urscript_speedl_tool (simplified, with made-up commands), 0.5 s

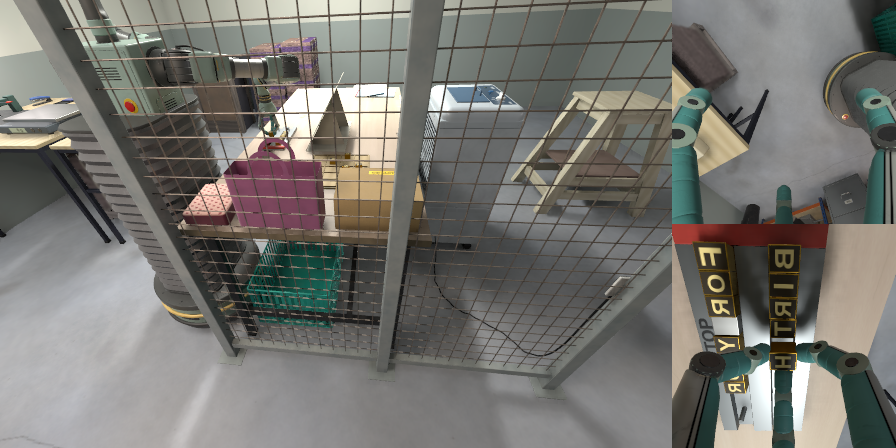R -361 527 1436, -1 100 0, -81 -1 58, 19, tips 0 -22 146, 18 10 146, -10 5 143. L -1071 310 1574, 0 100 0, 99 0 -17, 142, tips 0 82 147, 71 -41 147, -71 -41 147. Base. Camera 579, -3 63 78, 100 5 0

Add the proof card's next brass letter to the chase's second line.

right: speedl(in_tool([0.003, -0.002, 0.024, 0.00, 0.00, 0.00]), a=5)
right: rq_move(248)
right: set_thumb([0.000, 0.000, 0.000])
right: set_index([0.000, 0.000, 0.000])
right: set_middle([0.000, 0.000, 0.000])
left: speedl(in_tool([0.000, 0.000, 0.000, 0.00, 0.00, 0.00]), a=5)
left: rq_move(0)
left: set_thumb([0.000, 0.000, 0.000])
left: set_index([0.000, 0.000, 0.000])
left: set_middle([0.000, 0.000, 0.000])
set_base([0.000, 0.000, 0.000])
